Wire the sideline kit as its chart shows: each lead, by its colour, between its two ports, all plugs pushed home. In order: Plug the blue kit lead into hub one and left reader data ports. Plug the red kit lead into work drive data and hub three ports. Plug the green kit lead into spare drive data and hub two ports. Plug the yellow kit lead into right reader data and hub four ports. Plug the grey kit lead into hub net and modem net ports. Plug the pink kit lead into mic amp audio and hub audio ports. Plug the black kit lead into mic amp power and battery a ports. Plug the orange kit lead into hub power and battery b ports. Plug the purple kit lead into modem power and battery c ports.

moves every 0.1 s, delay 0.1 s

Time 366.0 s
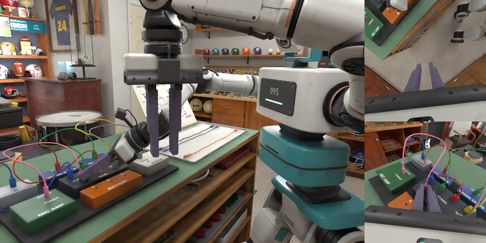C513 R432580410418557495494500600009e517516477 L495542356500600500595500532024e563492332

hold
hold
hold
R500505501 L498501501499500500491
R500501501500500498515 L498501503498500499500
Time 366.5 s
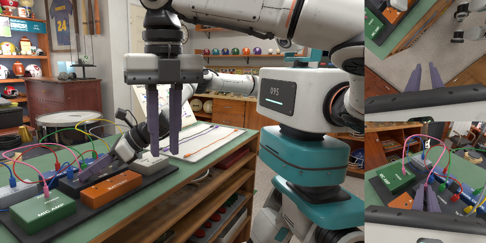C513 R432580410418557495493500600009e517516477 L495542356500600500595500533024e563492332

R500500501500500498500 L497500504497500499500
R501499501 L498500504496500499500
R507493501 L498500505496500499500
R514484501 L498500505496500499500
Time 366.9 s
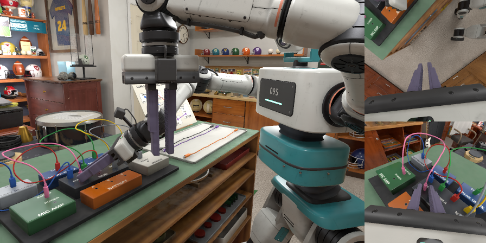C513 R432580410419559495493500600024e517516477 L494542358502600495595500532015e561491334

R519473501 L498500505496500499500
R520466502500500499500 L498500505496500499500
R518463507500497497500 L498500505496501499500
R516465513501493494500 L498500504496501499500
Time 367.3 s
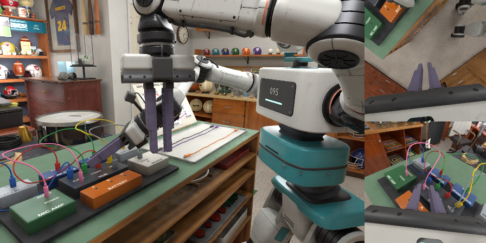C513 R441566411420560493491500600024e517503484 L493542360504599488595500532015e558490339

R514473522502488489500e502473543 L498500505496500498500
R513482528503484486492 L498500505496500498500
R513486532503482484500 L498500505496500499500
R513488533504482484500 L498500505496500499500
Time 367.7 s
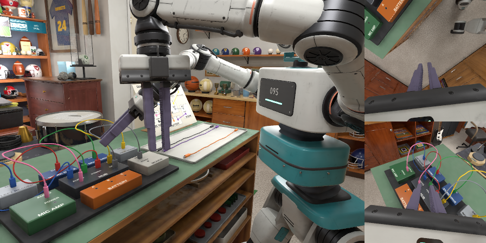C513 R446557421432572482474499596024e518496499 L492542362506598483595500532015e555489342

R512488533506481484500 L498500505496500499500
R512489533507481484500 L498501505497501499500
R512489533508481485500 L498501504497501499500e496495510
R513489533509481486500 L498500504496500499500e497493512
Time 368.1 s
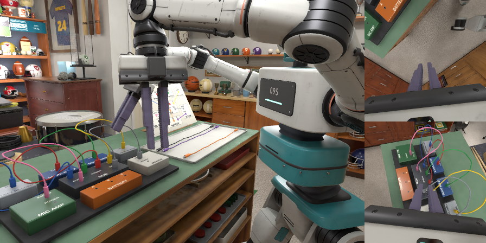C513 R451552436457586474448499585016e519496516 L491542364507597478595500531015e553488346

R513489533510481487500 L498499505496500499500e496493513
R513489534511481487500 L498500505496500499500e496495513
R513488533512481488500 L498500504496500499500e496497512
R512489532512482489500 L498500505496501499500
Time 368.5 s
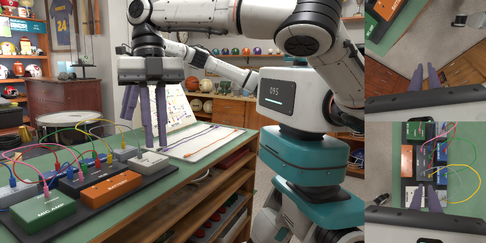C513 R457546452484597481423500564016e519495518 L490542366509595471595500531015e551485353

R511490528512484491500 L498500504497501499500
R510492523510487493500 L498501503498500499500
R505495514506493496500
R501498505 L500500501499500500500
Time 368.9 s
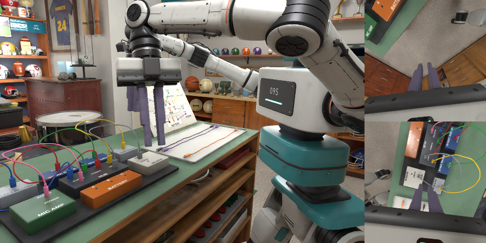C513 R461542462496600492413500548016e519494514 L489542368511594468595500531015e549486356

R500500501501500500500
R500500500
hold
B500500495
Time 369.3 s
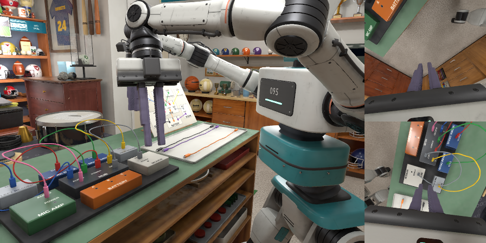C513 R461542462496600493412500548016e519494514 L489542368511594467595500531015e549486356

B500500485
B500500474
R500500502 B500500464
L500500501 B500500455
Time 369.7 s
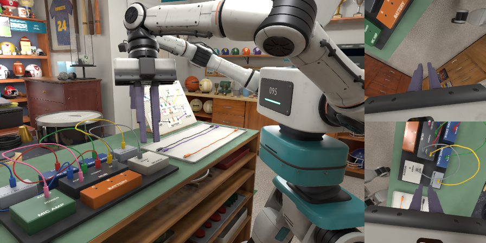C513 R462542470496600493415500553016e522494518 L485542375509594467597500525015e545486359

R500500501 L500500501 B500500447
B500500439
L499500501 B500500432
R501500501 B500500427
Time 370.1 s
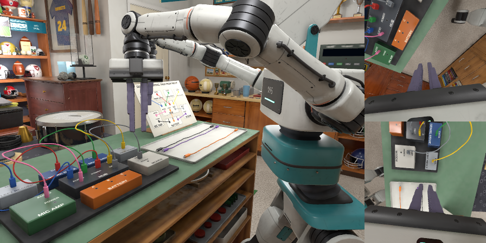C513 R469542499494600494427500569016e539494535 L473542401502594466600500506015e528486375

L500500501 B500500424
B500500422
R500500500 B500500421
B500500421
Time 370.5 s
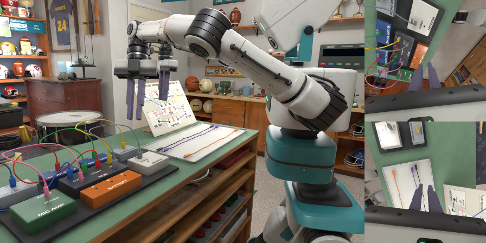C513 R486542531493600495446500584016e562494550 L466542435494594466598500482015e514486397

B500500423
B500500426
B500500431
B500500437
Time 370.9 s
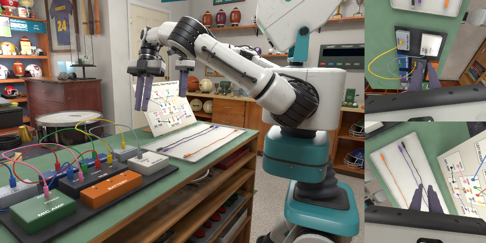C513 R508542558492600497466500594016e586494558 L468542468487594468592500461015e505486420

B500500445
R499500499 L500500499 B500500453
B500500461
B500500471
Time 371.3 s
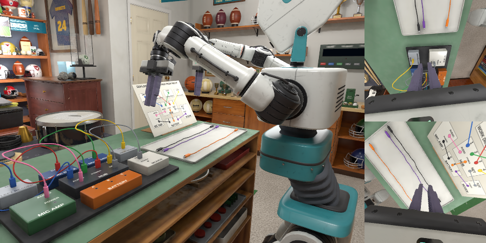C513 R526542571492600498480500598016e603494561 L472542489482594471585500447015e502486436

L499500499 B500500482
R499500499 B500500492
L499500498
R499500499
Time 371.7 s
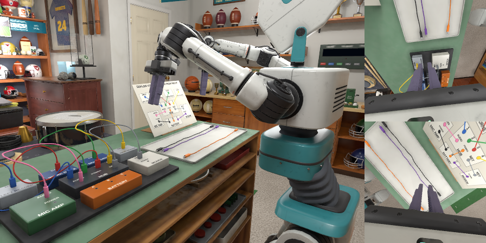C513 R530542574492600499483500599016e607494561 L474542493481594471583500445015e502486439

L500500500
hold
hold
hold
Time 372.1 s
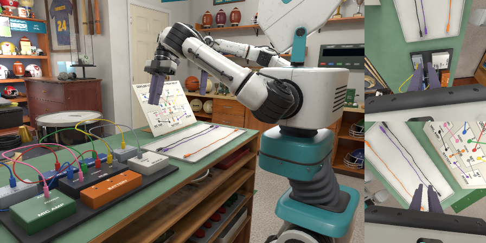C513 R530543574492600499483500599016e606494561 L474542493481594472583500445015e502486439

R505510507501494495500 L501510502498500501500
R510521515502488490500 L503521505497500502500
R513530521504484486500 L503530508495500503500
R516533523505481484500 L504534509495500504500
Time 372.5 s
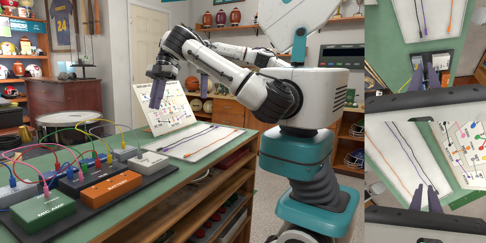C513 R533550580505600502469500595016e601497559 L474550495479592467583500445015e501489443

R518535524507480484500 L505534509495499504500
R517535525508480484500 L504534509495499504500
R515534526509480485500 L504535509494500504500
R514534527510480486500 L504535509494500504500
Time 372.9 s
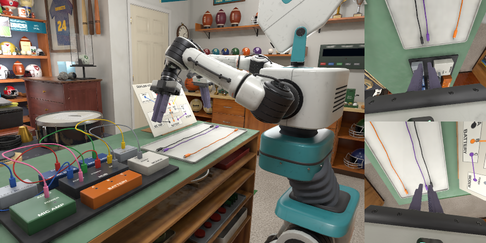C513 R540564589523596515445500583016e596503558 L476563498474588460584500446015e502494450

R514534526512480487500 L505534509495500504500
R515533525512480488500 L504533508495500504500
R514529522511482490500 L504530508496500504500
R511524518510486492500 L503525507497500503500
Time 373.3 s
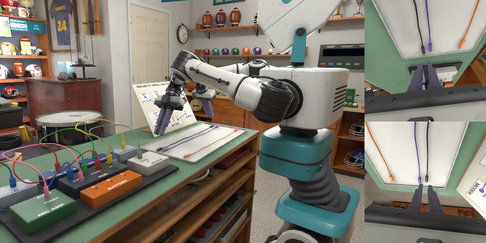C513 R546578600532586540422500563016e596508560 L478578502470583453584500446015e506504460

R506514510506492496500 L502514504
hold
L500500499500500500500
hold
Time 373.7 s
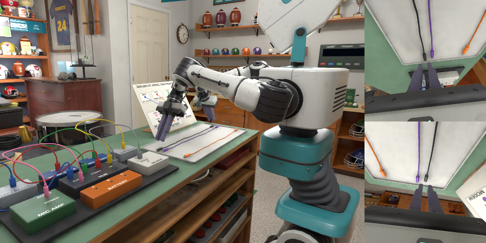C513 R548583604532581549416500555016e598510562 L479583503468581451584500446015e508509464

R500501500 L500501500
R501507501500501500500 L499507500
R501514501500502500500 L499514499
R500517501500502500500 L499516499499500501500
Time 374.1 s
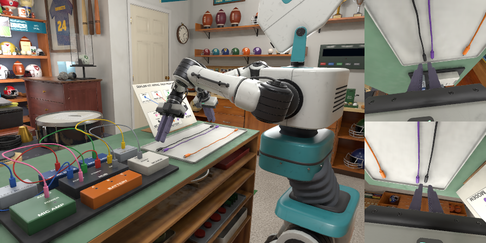C513 R548586604533581549417500556016e598512562 L478586503468581451584500446015e508511464

R500516500500502500500 L499515499
R500513500 L500513499
R500510500 L500510499
R499508500 L500508500
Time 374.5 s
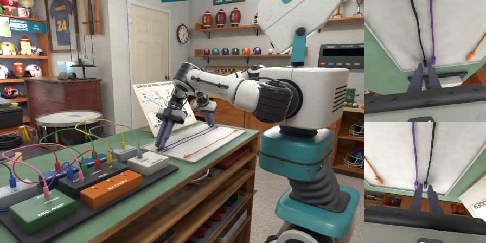C513 R548592604534581548418500558016e596515561 L478592503468580450584500446015e508514465

R500506500 L500507500
R500504500
L500502500
hold
hold
